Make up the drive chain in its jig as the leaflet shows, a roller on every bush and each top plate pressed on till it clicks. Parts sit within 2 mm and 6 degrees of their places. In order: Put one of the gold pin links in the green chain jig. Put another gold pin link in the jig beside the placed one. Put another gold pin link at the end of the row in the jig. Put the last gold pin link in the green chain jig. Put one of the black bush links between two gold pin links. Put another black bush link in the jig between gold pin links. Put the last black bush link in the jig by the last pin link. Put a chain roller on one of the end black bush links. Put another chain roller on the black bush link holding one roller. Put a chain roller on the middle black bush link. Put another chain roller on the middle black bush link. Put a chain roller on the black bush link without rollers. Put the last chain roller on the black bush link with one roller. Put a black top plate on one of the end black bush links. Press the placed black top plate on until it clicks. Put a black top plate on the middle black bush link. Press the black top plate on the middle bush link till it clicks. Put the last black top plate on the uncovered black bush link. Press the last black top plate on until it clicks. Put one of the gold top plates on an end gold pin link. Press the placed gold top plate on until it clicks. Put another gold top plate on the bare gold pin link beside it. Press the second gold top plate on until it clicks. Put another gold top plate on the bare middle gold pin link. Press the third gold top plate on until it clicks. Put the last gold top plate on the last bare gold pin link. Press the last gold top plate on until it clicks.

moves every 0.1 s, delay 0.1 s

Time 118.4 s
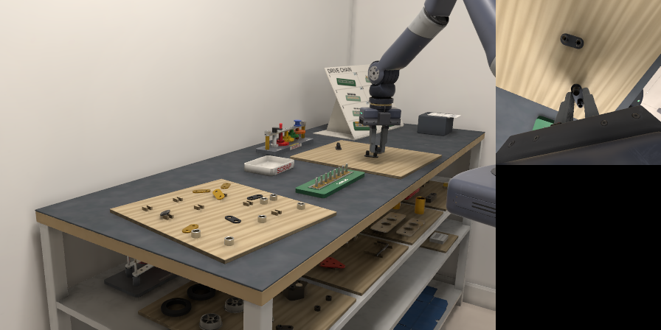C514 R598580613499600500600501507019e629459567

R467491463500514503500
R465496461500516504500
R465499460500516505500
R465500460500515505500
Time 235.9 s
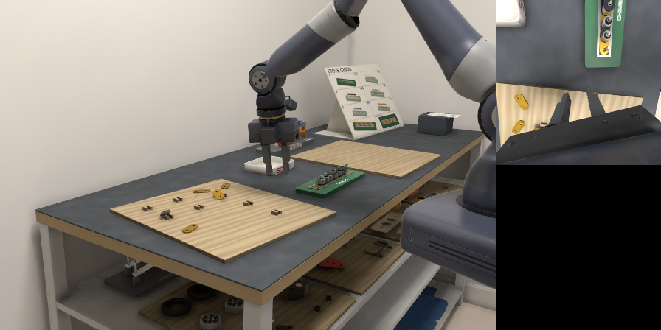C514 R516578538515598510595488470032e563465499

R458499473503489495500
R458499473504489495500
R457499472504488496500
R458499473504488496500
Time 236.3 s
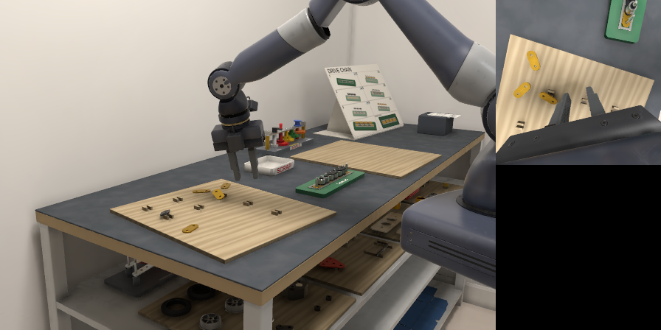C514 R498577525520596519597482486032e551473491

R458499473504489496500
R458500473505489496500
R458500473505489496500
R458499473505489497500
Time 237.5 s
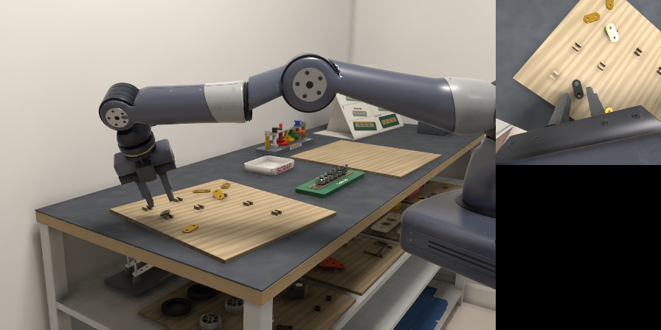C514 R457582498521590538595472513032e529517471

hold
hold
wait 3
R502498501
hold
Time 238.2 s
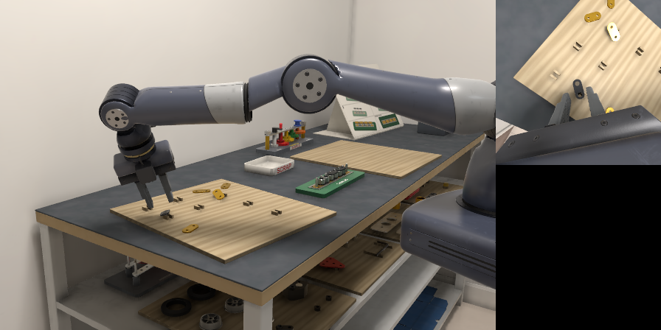C514 R457582498521590538595472513032e529517471

hold
hold
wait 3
R502504502501500499500
R503509505503499499500
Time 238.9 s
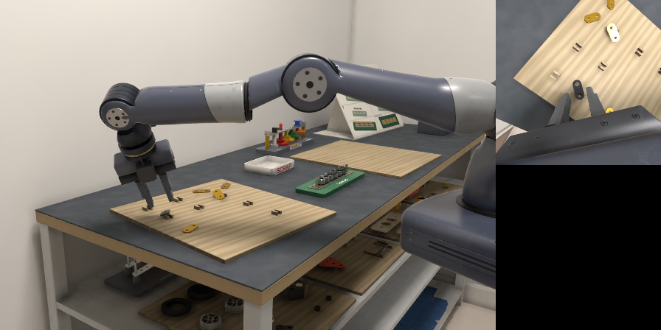C514 R457582499521590538595472513032e529517471

R504512507503499499500
R504511507502499499500
R504510506
R503505504501500500500
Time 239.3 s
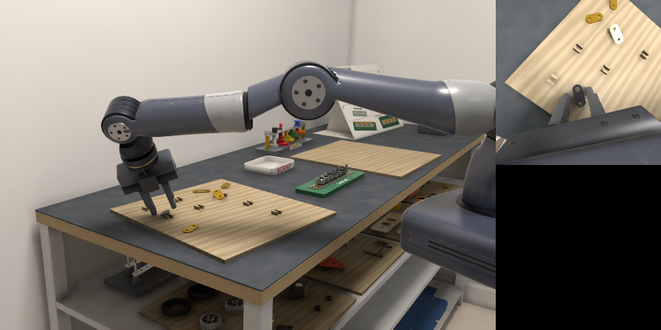C514 R458587501522588542594470513032e528520472

hold
R502502502
R502502502500500500468
hold
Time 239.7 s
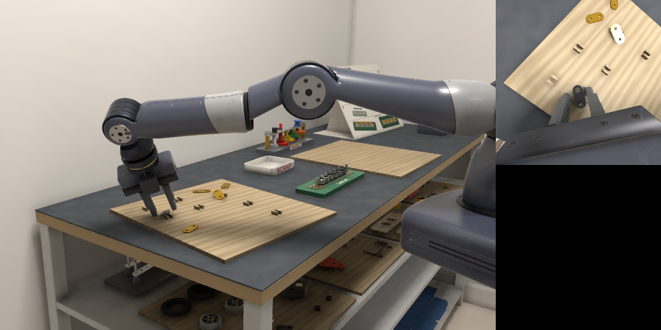C514 R458588501522588542595470513031e528520472

hold
hold
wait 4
R502493501
R503485501
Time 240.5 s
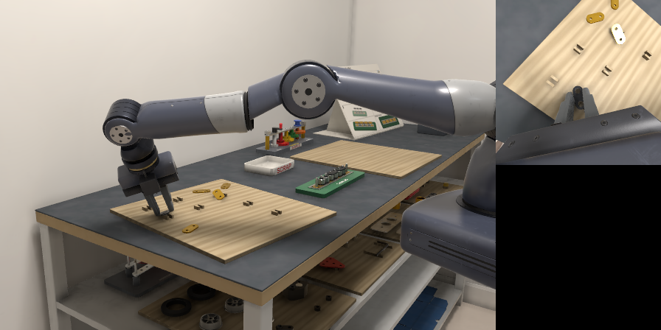C514 R458588502522588542595470513019e529519472

R509475504500501500500
R516471508501502501500
R527477515501505502500
R538486520501507503500
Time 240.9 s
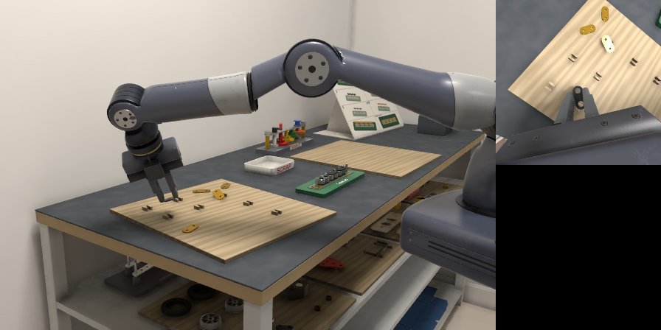C514 R463578505522588543595471511019e533501474

R546492523502509504500
R549496525502511504500
R550499526502512504500
R549499526503513504500
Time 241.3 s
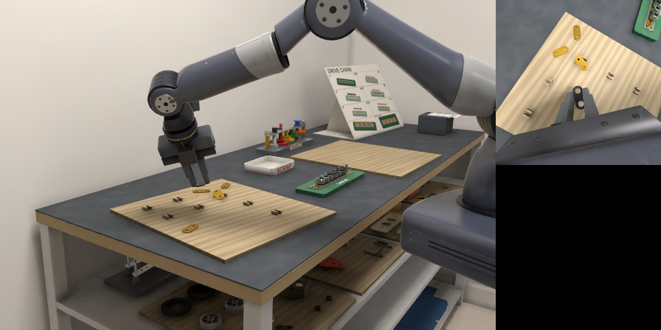C514 R480576515522588542597476498019e540485479

R549498526504512504500
R550499526504512504500
R550499526504512504500
R550499527504512504500
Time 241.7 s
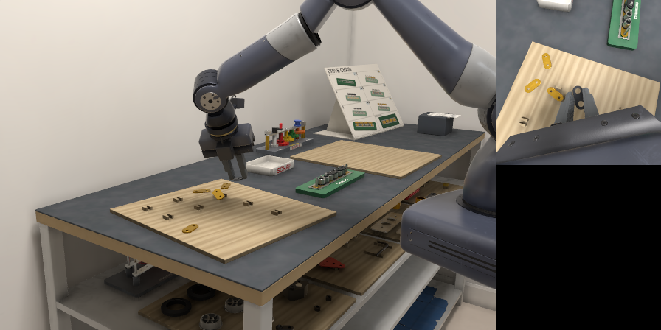C514 R503576529524587542596484477019e553470487

R549499527504512503500
R549499526504512503500
R549498526505512503500
R549498526505512503500
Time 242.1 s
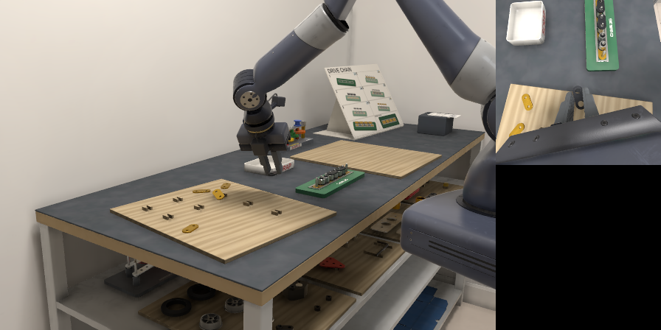C514 R521576540527587542592491461019e560465492

R550499527504512502500
R549500526504510502500
R543503523504507501500
R534506518502504501500
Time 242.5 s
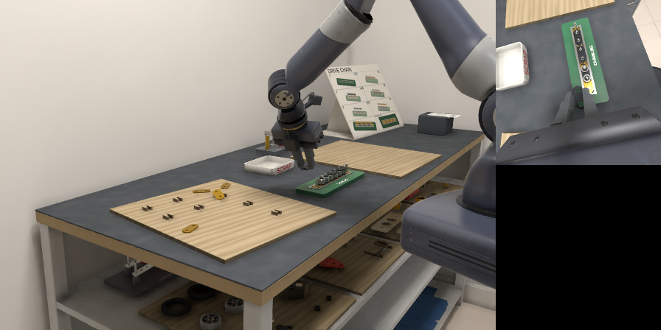C514 R542576552530585543584497446019e569460499

R522509511501502500500
R510510505
R503507501
hold
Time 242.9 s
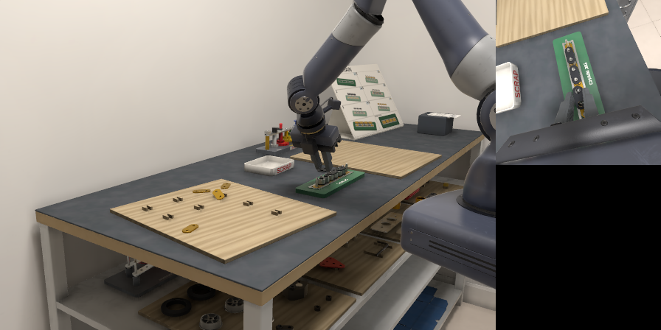C514 R552580558532584543582499442019e571461504

hold
hold
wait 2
R501492500
R502484500
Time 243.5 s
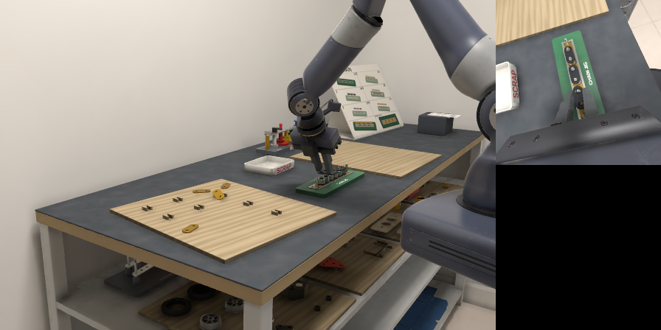C514 R552580558532584543582499442019e571461503

R508480498500499500500
R517481496500497500500
R532486494500493500500
R544494492501488500500
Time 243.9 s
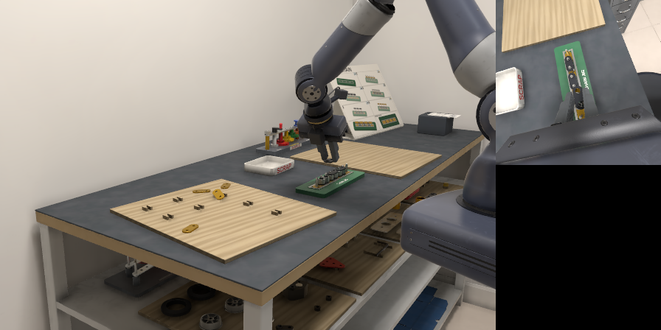C514 R557572557530584545584499445019e577456500

R548506491501486500500
R544517491501487500500
R529526493500489500500
R515531495500492500500
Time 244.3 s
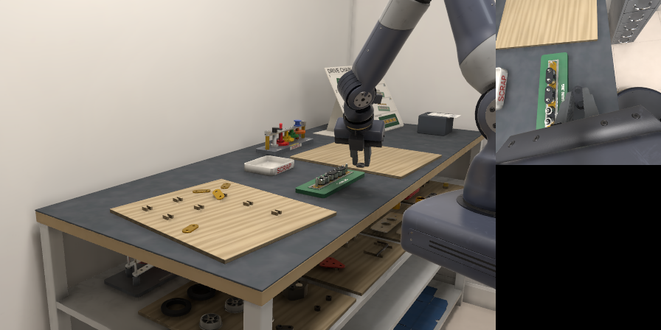C514 R576576554520584551593500463019e587450499

R506525498500496500500
R502516499500498500500
R501507499
hold
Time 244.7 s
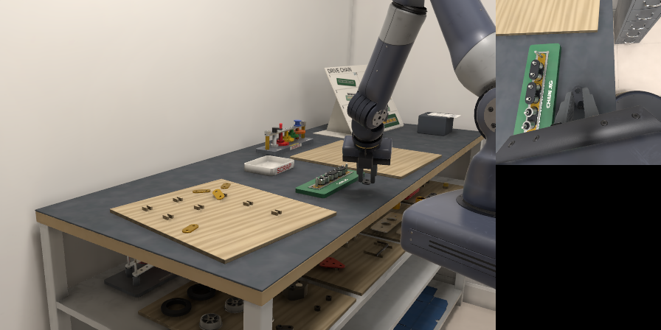C514 R578586553517584552595500469019e583456507

hold
hold
R501502501
R501504501
R500505500
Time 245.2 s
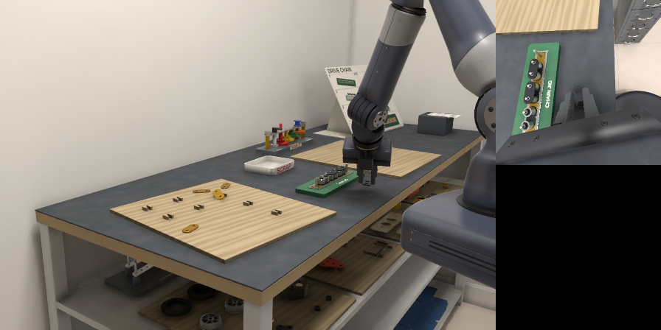C514 R578586553517584552595500469019e583456507

R500505499
R501505499
R501505500
R501506500
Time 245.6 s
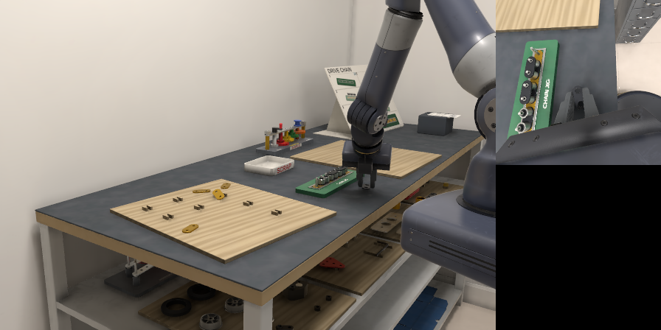C514 R578589553517584552595500469019e581458509

R501505500
R501503500
hold
hold
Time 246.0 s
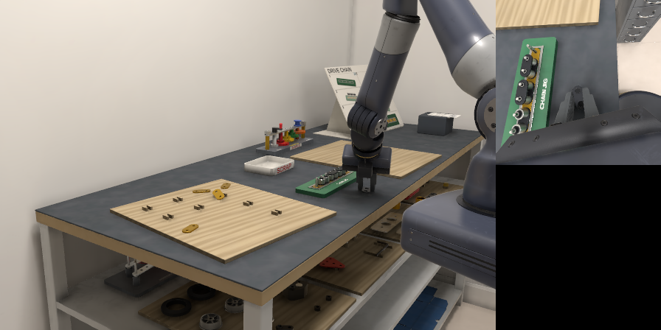C514 R578591554517584552595500469019e580459510

hold
R500499499500500501513
hold
R501500500500500500500
R501500500
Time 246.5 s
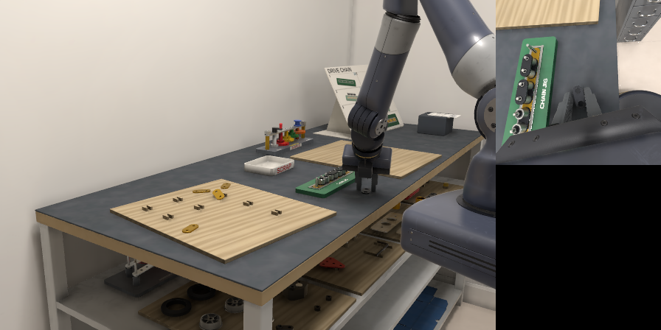C514 R578591553517584552595500469032e580459510

R500495498
R499486495
R499481495
R499481498
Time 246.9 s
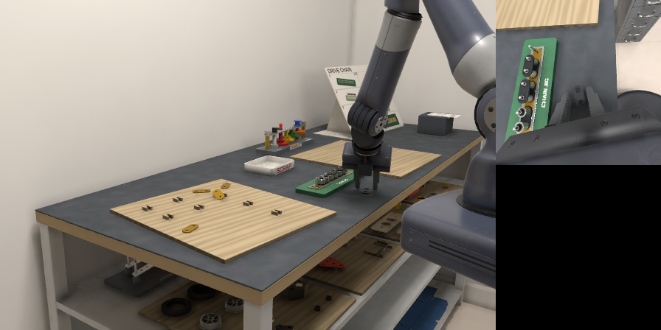C514 R578588553517584552595500469032e581457508

R500483499498500501500
R501485499494500502500
R501487499489500504500
R501490499485500505500
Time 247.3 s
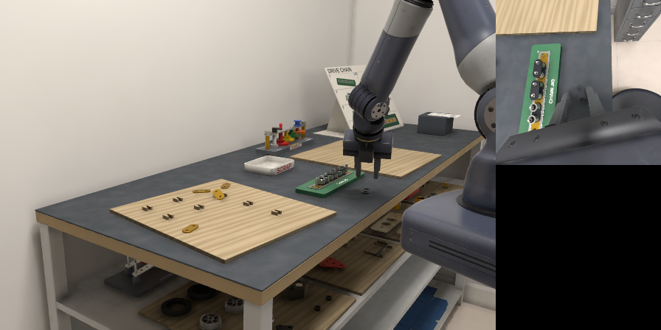C514 R578581552516586548595500469032e588451502

R501493500483500506500
R501494502483499506500
R501497503483499507500
R502500503483500507500
